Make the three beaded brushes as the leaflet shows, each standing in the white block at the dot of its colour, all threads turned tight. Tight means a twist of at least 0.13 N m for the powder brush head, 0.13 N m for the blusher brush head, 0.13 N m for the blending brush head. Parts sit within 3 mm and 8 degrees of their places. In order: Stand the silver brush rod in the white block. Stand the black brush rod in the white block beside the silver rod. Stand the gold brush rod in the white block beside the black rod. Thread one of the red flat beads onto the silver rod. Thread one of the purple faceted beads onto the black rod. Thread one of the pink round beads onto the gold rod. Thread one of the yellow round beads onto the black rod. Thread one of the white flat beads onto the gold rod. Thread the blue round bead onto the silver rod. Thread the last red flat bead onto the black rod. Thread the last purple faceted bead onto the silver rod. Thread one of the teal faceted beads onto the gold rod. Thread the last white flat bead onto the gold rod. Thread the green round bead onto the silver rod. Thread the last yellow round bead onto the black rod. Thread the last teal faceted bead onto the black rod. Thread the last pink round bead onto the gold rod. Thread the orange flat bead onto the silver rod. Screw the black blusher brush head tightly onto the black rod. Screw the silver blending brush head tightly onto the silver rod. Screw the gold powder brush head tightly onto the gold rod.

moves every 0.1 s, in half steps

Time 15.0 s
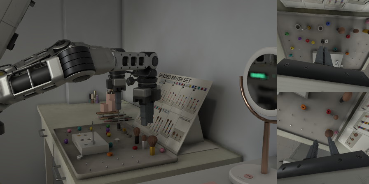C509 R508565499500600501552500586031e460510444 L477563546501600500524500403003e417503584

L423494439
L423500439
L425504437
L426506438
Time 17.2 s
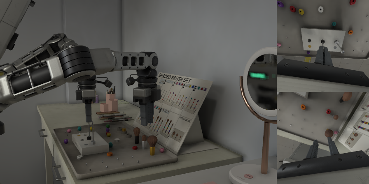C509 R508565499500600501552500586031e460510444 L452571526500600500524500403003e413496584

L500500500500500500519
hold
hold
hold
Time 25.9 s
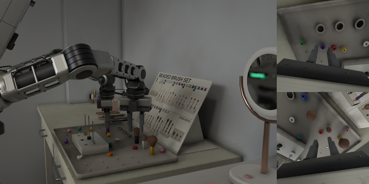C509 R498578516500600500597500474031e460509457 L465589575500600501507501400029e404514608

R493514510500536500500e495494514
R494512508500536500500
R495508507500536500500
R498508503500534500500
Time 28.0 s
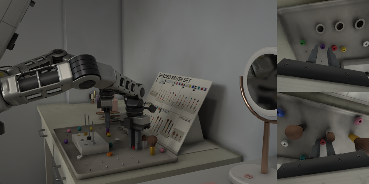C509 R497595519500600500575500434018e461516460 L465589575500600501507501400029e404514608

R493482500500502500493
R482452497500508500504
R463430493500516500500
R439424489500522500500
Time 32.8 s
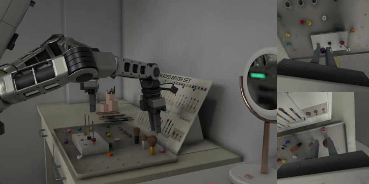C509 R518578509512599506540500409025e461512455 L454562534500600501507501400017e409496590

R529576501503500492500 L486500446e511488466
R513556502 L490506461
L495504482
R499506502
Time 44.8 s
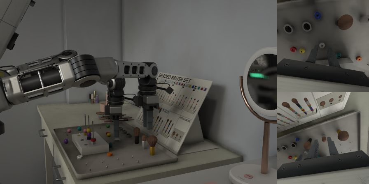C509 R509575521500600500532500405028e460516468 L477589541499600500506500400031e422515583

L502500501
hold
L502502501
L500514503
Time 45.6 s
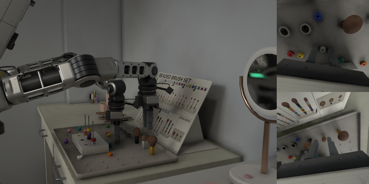C509 R509576521500600500532500405028e460516468 L478595541500600500506500400031e423517583

hold
hold
hold
L500498500500500500482
hold
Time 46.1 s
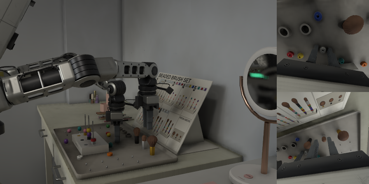C509 R509576521500600500532500405028e460516468 L478595541500600500506500400018e423518583

hold
hold
L497484500500498500500
L493456500500492500493
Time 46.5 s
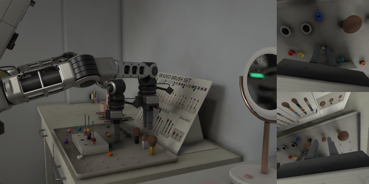C509 R509576521500600500532500405028e460516468 L478594542500600500507500400019e423517583

L480432498500488500500
L458422497500484500500
L440422495500480500500e458436524
L427428495499480502500e453438525
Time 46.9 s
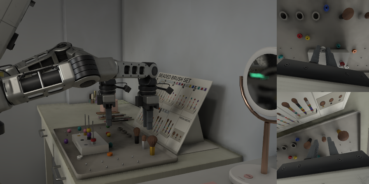C509 R509576521500600500532500405028e460516468 L468576541501600500520500402019e417506587

L422438496499480502500e452446527
L417444496499480502500e449450527
L419458494500480503500
L427474495500478503500
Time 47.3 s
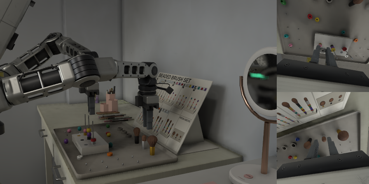C509 R509575521500600500532500405028e460516468 L451565540500600500535500406019e406495593

L451488497499484502500
L477496498499492502500
hold
hold
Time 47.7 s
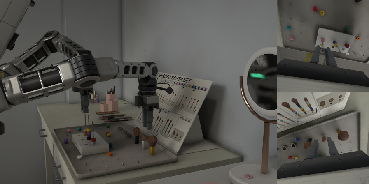C509 R509576521500600500532500405028e460516468 L446564540500600500540500408019e402493595

hold
R493490520501500496500 L500502500
R486482541503500492500 L501506498
R474486565503500492500 L500512500
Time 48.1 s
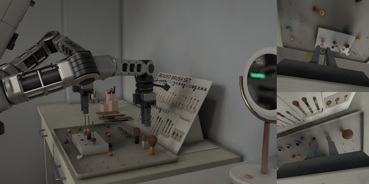C509 R507573527504600501532500405028e459515470 L446565540500600500540500408019e403493595

R470500577503500492500 L502522501
R467514585504500491500 L502538501
R468522580502500490500 L500554500
R473540569502500490500 L498562499e517516497
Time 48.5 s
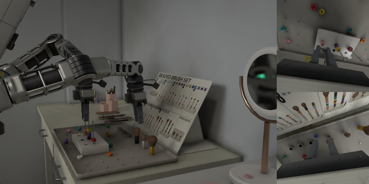C509 R500577545511599503533500405028e455517482 L446575540499600500540500408019e405496595

R479558554503500492500 L500560500
R489562529503500492500 L500538500
R496554512503500492500
R500532503503500495500
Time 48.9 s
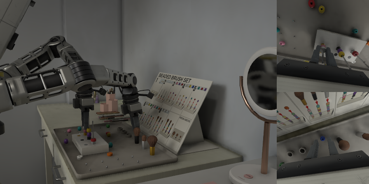C509 R498589550516599505532500405028e454522486 L446581540500600500540500408019e408499594

hold
hold
hold
hold
L500500500501500498512
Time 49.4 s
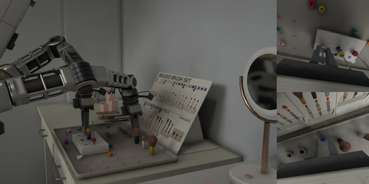C509 R498589550516599506532500405028e454523485 L446581540500600500540500408019e407499594

hold
L500500500500500500500
hold
R500502500 L500494500
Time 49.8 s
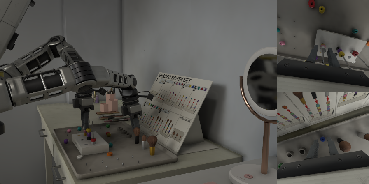C509 R498589550516599506532500405028e454522485 L446581540500600500540500408031e407498594

R502514501 L500470500500496500500
R505526503 L502442501500488500500
R502526504 L503420507500480500500
R500520503 L504416515500474500500e467466501
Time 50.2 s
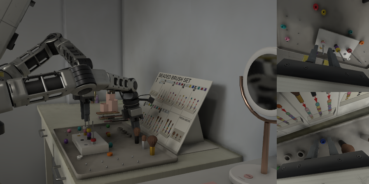C509 R499593551516599506532500405028e454525487 L446570541500600500548500412031e404494595

R500510500e498498503 L513450541500470500500e469480512
L522494567500470500500
L523532578500470500500
L523554575500470500500
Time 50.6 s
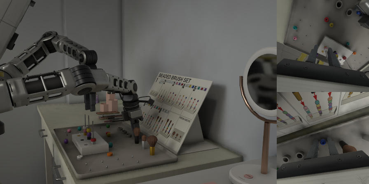C509 R499595551516599506532500405028e453525487 L450565551500600500564500423031e398494600

L523564572500470500500
L520566568500470500500
L515562552500470500500e504538522
L510554534500472500500e507536517
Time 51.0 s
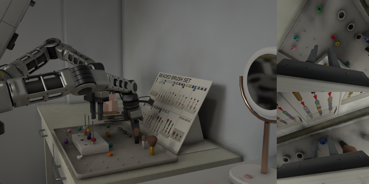C509 R499595551516599506532500405028e453525487 L455580566500600500581500442031e399502606

L506532519501482498500e506522509
hold
hold
L498500499
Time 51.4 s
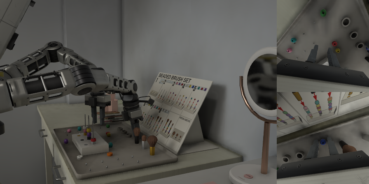C509 R499595551516599506532500405028e453525487 L455584569500600500586500449031e399505607

hold
R500500500500500500484 L500500500
hold
hold
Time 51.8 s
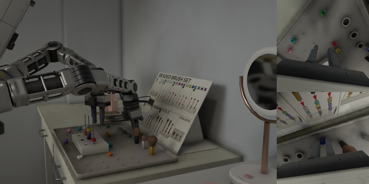C509 R499595551516599506532500405017e453525487 L455584569501600500586500448031e399505607

hold
R498496499
R495470497500500500494
R491442491
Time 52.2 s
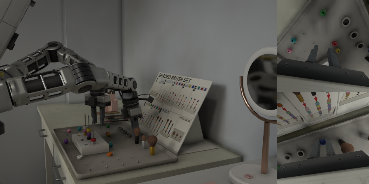C509 R498590550516598506532500405017e454523486 L455584569501600500586500448031e399505607

R476428475
R460428460500500500500
R448434449
R440446443
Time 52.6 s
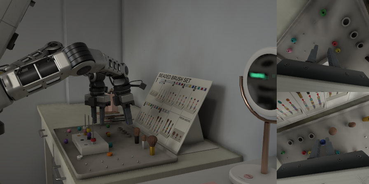C509 R489576542517598506532500405017e455508474 L455584569501600500586500448031e399505607

R436456438
R433460436
R431464434
R431470434
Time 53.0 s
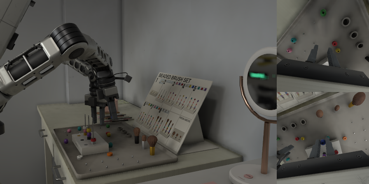C509 R476568530517598506532500405017e452495458 L455584569501600500586500448031e399505607

R431476432e474456433
R432480433
R439490440
R452498454
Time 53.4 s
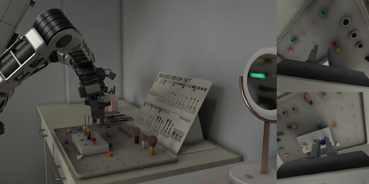C509 R461564515517598506532500405017e447487444 L455584569501600500586500448031e399505607

R472502473
hold
hold
hold
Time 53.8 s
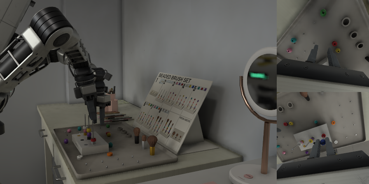C509 R459564513517598506532500405017e446486441 L455584569501600500586500448031e399505607

R500504500 L526506491
R502508501 L550512484
R502514501 L553522484
R500520500 L542526486
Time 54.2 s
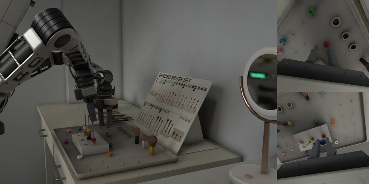C509 R459566513517598506532500405017e446487442 L464588566500600500586500448031e406507603

R500540500 L523520492500500500500
R500560500
R500570500 L502500501
R500566500
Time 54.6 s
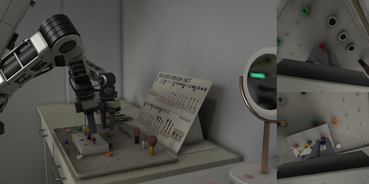C509 R459577513517598506532500405017e450490445 L466589565500600500586500448031e409509601

R500540500
R500512500
hold
hold
R500500500500500500512
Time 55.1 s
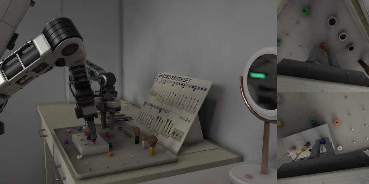C509 R459582513517598506532500405017e451492447 L466589565500600500586500448031e409509601

hold
hold
hold
R500494500 L500502500
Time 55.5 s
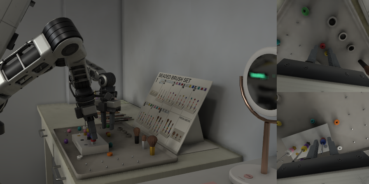C509 R459582513517598506532500405029e451492447 L466589565500600500586500448031e409509601

R500470500499496502500 L499514502
R500440500498490503500e485482480 L499526502
R499418494495484504500e481478472 L499528502
R498412486494478505500e484484464 L500522500
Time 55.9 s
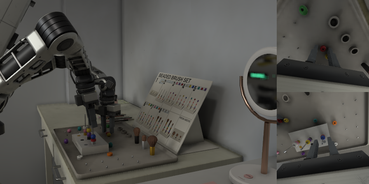C509 R459568512514599505541499409029e448489443 L466594566500600500586500448031e409511601

R500436458494474508500e488496445
R500472431494474508500 L500504500
R500514417494474508500
R500546420494474508500 L500500500
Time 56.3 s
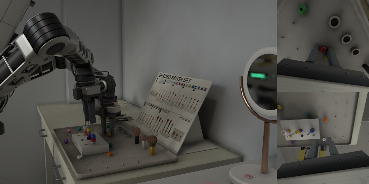C509 R458565497507600503558498419029e446491428 L466595566500600500586500448031e410512601

R500570431494476508500
R500580448495476507500
R498578472495474507500
R498566489495476507500e520526509
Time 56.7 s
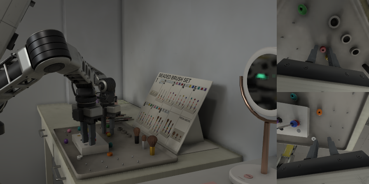C509 R458581488501600501573500431029e450501420 L466595565500600500586500448031e410512601

R500538497498486503500
hold
R500500500500500500500
hold
L500500500500502500482
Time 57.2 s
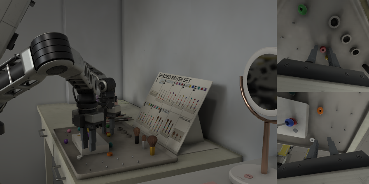C509 R458584488500600500575500434029e451502421 L466595565500600500586500448031e410512601

hold
hold
hold
L500496500
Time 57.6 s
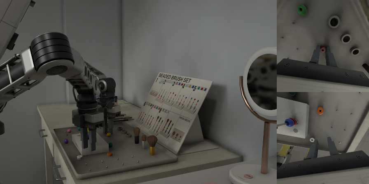C509 R458584488500600500575500434029e451502421 L466595565500600500585500448019e410512601

L497472493500506500493
L494444484500514500504
L488430465500520500500e491462489
L482428446500526500500e495458479
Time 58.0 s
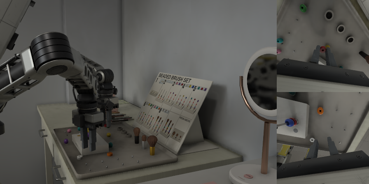C509 R458584488500600500575500434029e451502421 L465585562501600500580500440019e408507600

L478432433500530500500
L474436430499530502500
L473442427500528503500
L474444423500528500500
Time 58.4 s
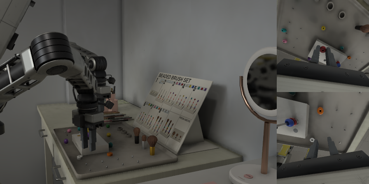C509 R458584488500600500575500434029e451502421 L459569545500600500563500422019e408500595

L472450419500530500500
L470456420499530502500e510474458
L475476431499530502500
L480492445500528500500
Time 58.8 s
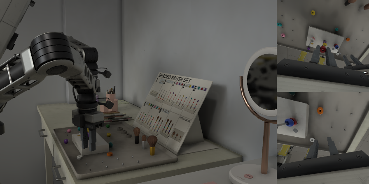C509 R458584488500600500575500434029e451502421 L453562529500600500544500410019e410495587

L490502469500516500500
L498502489
hold
L500500500
hold
L499502502
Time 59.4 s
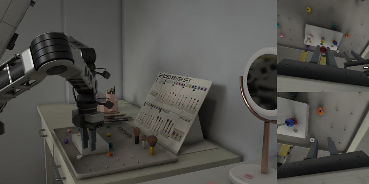C509 R458584488500600500575500434029e451502421 L452562526500600500540500408019e411495584

L499506502
L500514500
L500520500
L500534500
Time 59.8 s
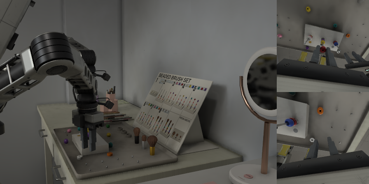C509 R458584488500600500575500434029e451502421 L452565526500600500540500408019e412496585

L500546500
L500550500
L500548500e510514497
L500530500
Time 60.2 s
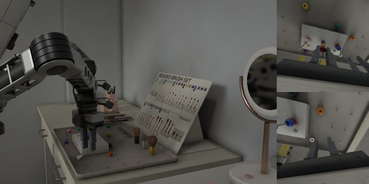C509 R458584488500600500575500434029e451502421 L452575526500600500540500408019e414500584

hold
hold
hold
L500500500500500500510
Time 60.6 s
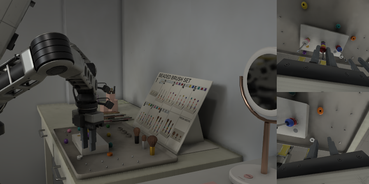C509 R458584488500600500575500434029e451502421 L452576526500600500540500408019e415500584

hold
hold
hold
L500482500
